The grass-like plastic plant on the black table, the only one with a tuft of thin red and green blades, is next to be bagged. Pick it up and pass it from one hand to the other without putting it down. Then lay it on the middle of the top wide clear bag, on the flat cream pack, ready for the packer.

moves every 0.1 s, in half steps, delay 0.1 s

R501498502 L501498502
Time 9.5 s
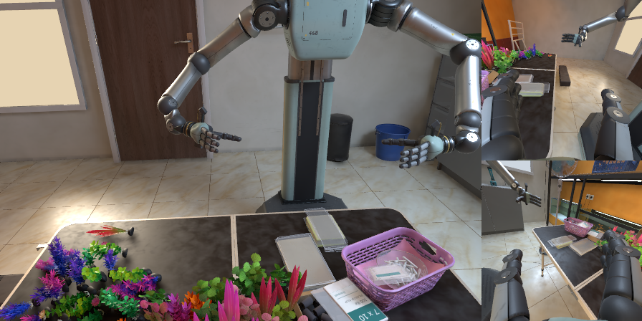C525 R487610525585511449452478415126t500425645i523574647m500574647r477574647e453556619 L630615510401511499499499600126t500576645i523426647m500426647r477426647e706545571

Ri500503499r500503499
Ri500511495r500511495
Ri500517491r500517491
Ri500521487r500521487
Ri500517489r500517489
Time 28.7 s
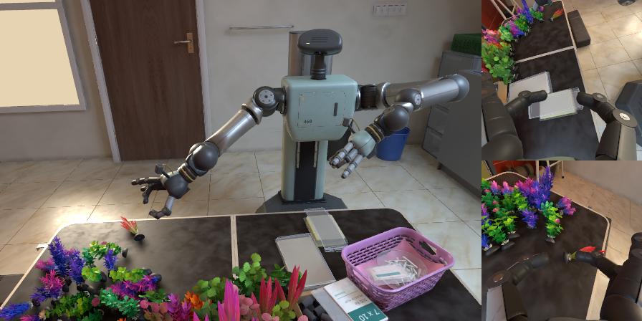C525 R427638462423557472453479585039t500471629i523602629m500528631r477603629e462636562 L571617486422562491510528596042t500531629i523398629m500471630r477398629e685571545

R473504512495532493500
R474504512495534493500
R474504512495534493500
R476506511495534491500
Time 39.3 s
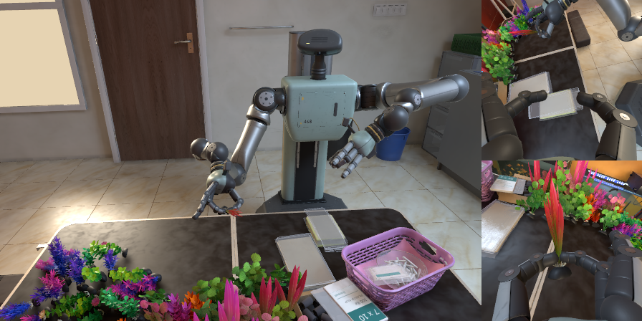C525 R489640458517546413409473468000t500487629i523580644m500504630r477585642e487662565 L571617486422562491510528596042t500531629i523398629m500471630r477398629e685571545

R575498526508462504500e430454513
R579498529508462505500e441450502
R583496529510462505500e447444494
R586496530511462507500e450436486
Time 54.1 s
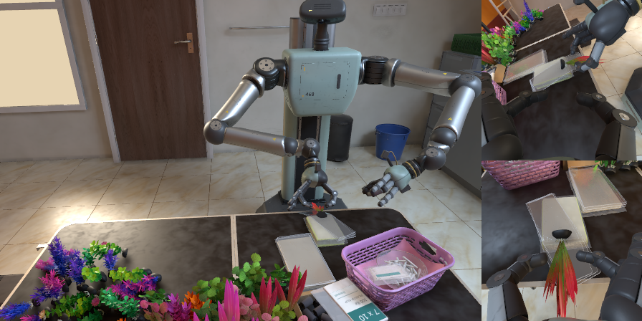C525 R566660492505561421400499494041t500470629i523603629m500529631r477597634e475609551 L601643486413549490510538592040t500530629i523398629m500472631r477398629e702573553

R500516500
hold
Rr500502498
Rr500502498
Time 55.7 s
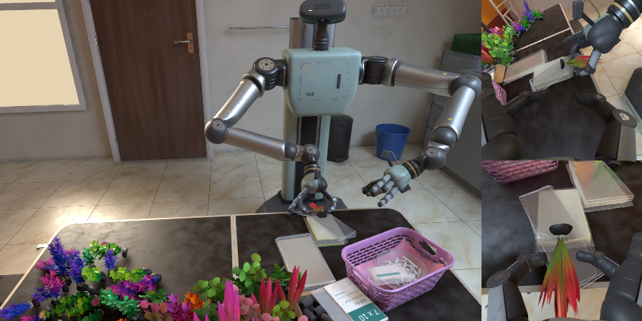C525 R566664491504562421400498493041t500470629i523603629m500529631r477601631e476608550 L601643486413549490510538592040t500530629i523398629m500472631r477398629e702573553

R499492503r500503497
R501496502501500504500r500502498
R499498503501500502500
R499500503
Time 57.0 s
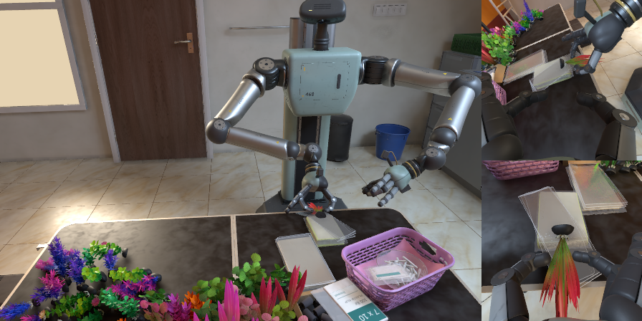C525 R565663491500561421401491493029t500475629i523603629m500522631r477603629e477608548 L601643486413549490510538592040t500530629i523398629m500472631r477398629e702573553

Rt500503500m500495500
Rt500504500m500495500
Rt500504500m500495500
Rt500504500m500495500
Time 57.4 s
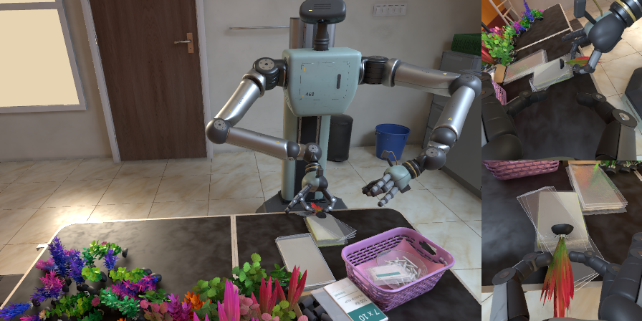C525 R565663491500561421401491493021t500478629i523603629m500517631r477603629e477608548 L601643486413549490510538592040t500530629i523398629m500472631r477398629e702573553

Rt500504500m500495500
Rt500504500m500495500
Rt500505499m500495499
Rt500505499m500494499
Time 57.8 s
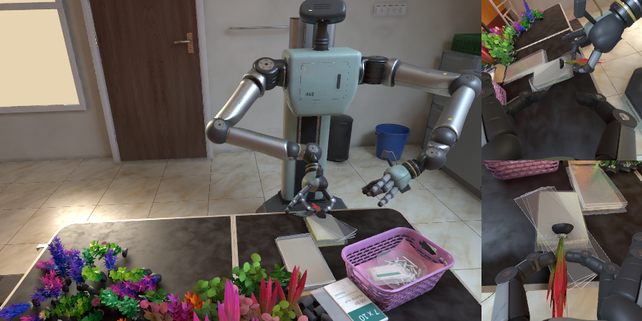C525 R565663491500561421401491493012t500482630i523603629m500511631r477603629e477608548 L601643486413549490510538592040t500530629i523398629m500472631r477398629e702573553

Rt500505499m500500499
Rt500501499m500498499
Rt500503498i500497503m500495497r500497503
Rt500503497i500494505m500492496r500494505
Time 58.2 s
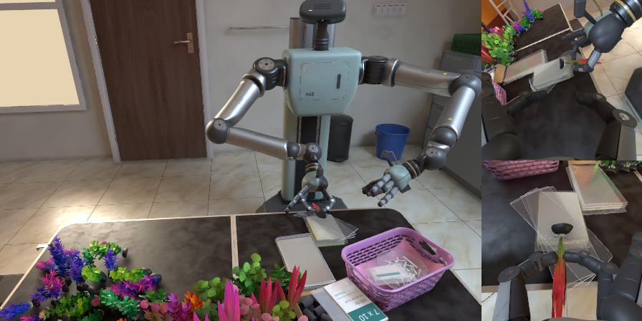C525 R565663491500561421401491493007t500486629i523603629m500510631r477603629e477608548 L601643486413549490510538592040t500530629i523398629m500472631r477398629e702573553

Ri500494505r500494505
Rt500503498i500494505r500494505
Ri500494505r500494505
Ri500494505m500494497r500494505
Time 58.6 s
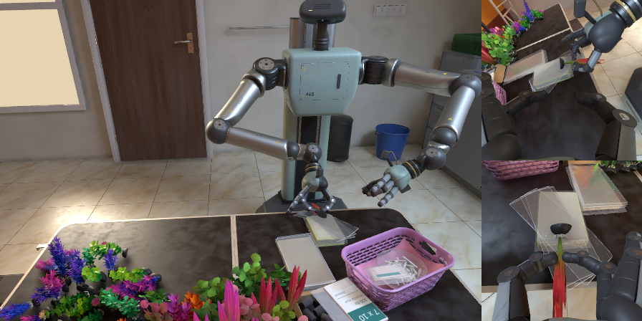C525 R565663491500561421401491493004t500486628i523597634m500508630r477597634e477608548 L601643486413549490510538592040t500530629i523398629m500472631r477398629e702573553

Ri500493505r500494504
hold
Rr500497502
Ri500498501r500495503
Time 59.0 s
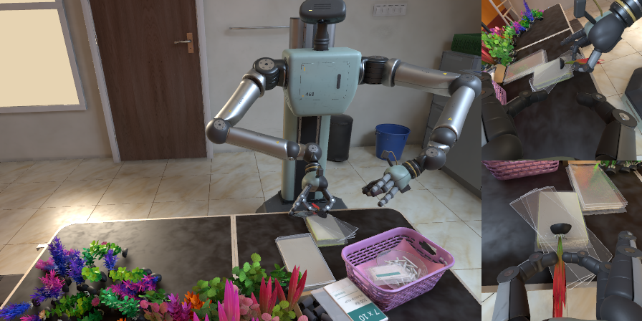C525 R565663491500561421401491493004t500485629i523589640m500507630r477589639e477608548 L601643486413549490510538592040t500530629i523398629m500472631r477398629e702573553

hold
Rt500504498i500498501r500497502
Ri500497502r500497501
hold
hold
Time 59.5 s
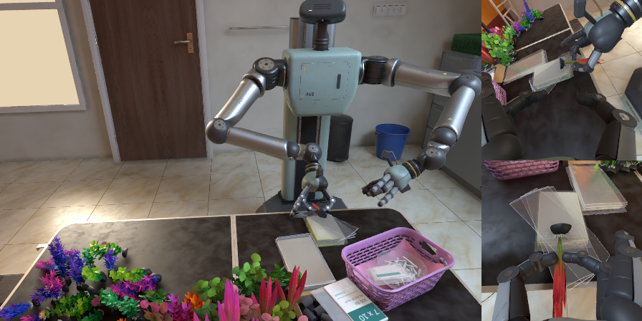C525 R565663491500561421401491493004t500486629i523586642m500507630r477584643e477608548 L601643486413549490510538592040t500530629i523398629m500472631r477398629e702573553

Ri500499500r500496502
hold
Rr500495502
Ri500497501
hold
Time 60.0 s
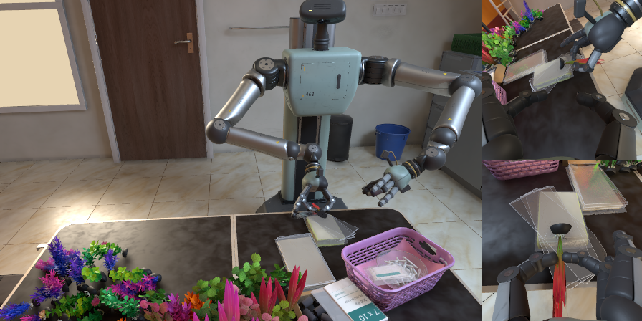C525 R565663491500561421401491493004t500486629i523584642m500507630r477579645e477608548 L601643486413549490510538592040t500530629i523398629m500472631r477398629e702573553

Ri500495502
Ri500495502
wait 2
R499492503
R499484503
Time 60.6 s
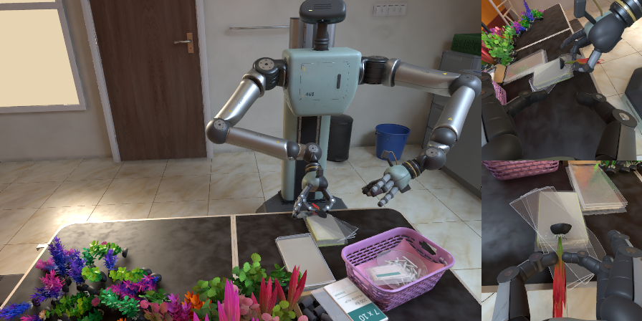C525 R565663491500561421401491493004t500486629i523578645m500507630r477578645e477608548 L601643486413549490510538592040t500530629i523398629m500472631r477398629e702573553

R501478502
R501476502
R500474500e502514510
R500474500e503512508
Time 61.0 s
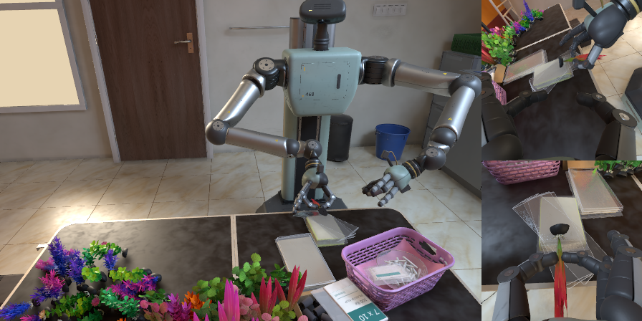C525 R565658491500561421401491493004t500486629i523577645m500507630r477578645e477611551 L601643486413549490510538592040t500530629i523398629m500472631r477398629e702573553

R501478502e502508506
R500482500e501506504
R499490503e503504501
Re503502501
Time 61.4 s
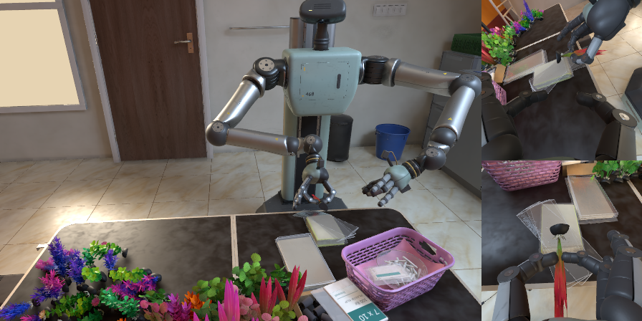C525 R565654491500561421401491493004t500486628i523577645m500507630r477578645e477612551 L601644486413549490510538592040t500530629i523398629m500472631r477398629e702573553

hold
hold
R495494491500494500500
R489486483500486500500
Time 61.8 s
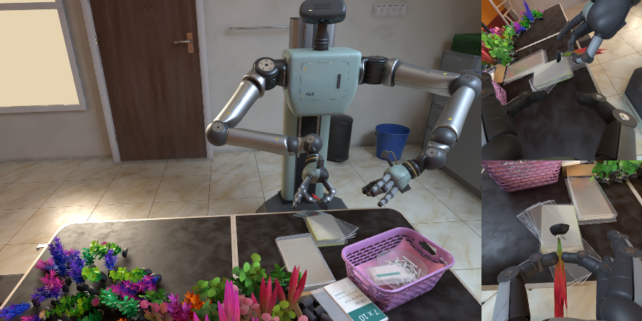C525 R565654491500561421401491493004t500486628i523577645m500507630r477578645e477611551 L601643486413549490510538592040t500530629i523398629m500472631r477398629e702573553

R484486480501484502500
R482484481501484502500
R482484479501484502500
R479484478498484501500 L492496501
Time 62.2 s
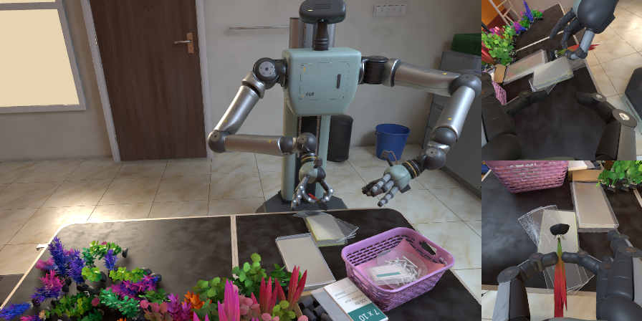C525 R563651487509562422402490481003t500486628i523577645m500507630r477578645e477628570 L601643486413549490510538592040t500530629i523398629m500472631r477398629e702573553

R473486478498484501500 L482492498499502498500
R469488479501484502500 L478490498500504496500
R465490481501482504500e625554550 L475488494
R463494486501480504500e632536522 L466486493500504496500
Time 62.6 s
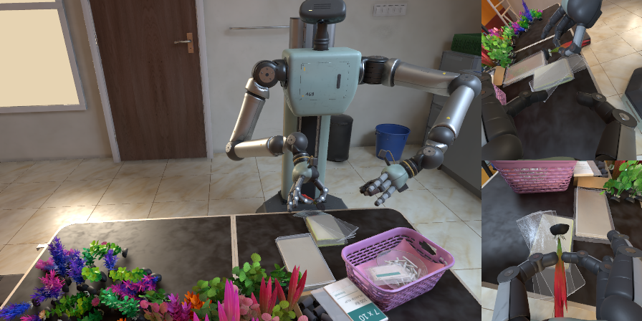C525 R558648482518563424406489469003t500486628i523577645m500507630r477578645e496647591 L598642485414550491512537592040t500530629i523398629m500472631r477398629e700573551

R462498488501478504500e615516488 L461486493500506496500
R460502489501474504500e573498450 L448480491500506496500
R455500489502468506500e485482425 L434476488500508494500e445478461
R451500488502464506500e407466426 L424472485501510491500
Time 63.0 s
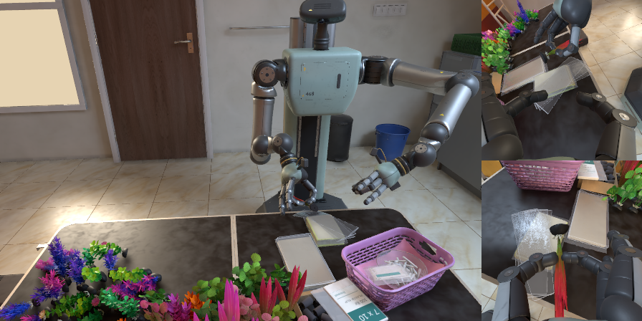C525 R550648479529563428413487453003t500486628i523577645m500507630r477578645e519652590 L589639483415552494516536592040t500530629i523398629m500472631r477398629e693570546

R446500486504464505500e371454439 L420470485500510489500
R448498485504464505500e373444451 L421472487501508491500
R450496484504464505500e388438456 L422472486501508491500
R450496484502464506500e405436460 L422474484499508492500
